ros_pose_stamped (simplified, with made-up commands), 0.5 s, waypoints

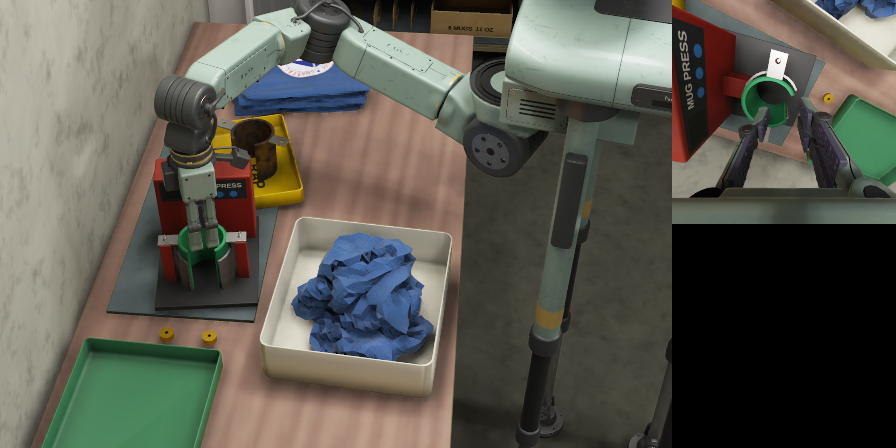R 651 287 147, 1 2 -100, -56 83 1, 36. Base. Camera 31 1442 1354, 24 -69 -68, -95 -30 -2
pose: {position: {x: 0.6509, y: 0.2870, z: 0.1466}, orientation: {x: -0.292, y: 0.956, z: 0.008, w: 0.006}}
gripper: {position: 0.0365}
base: {forward: 0.0000, left: 0.0000, turn_left: 0.000}

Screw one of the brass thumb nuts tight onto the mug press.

pose: {position: {x: 0.6142, y: 0.3744, z: 0.0951}, orientation: {x: -0.495, y: 0.869, z: 0.005, w: 0.002}}
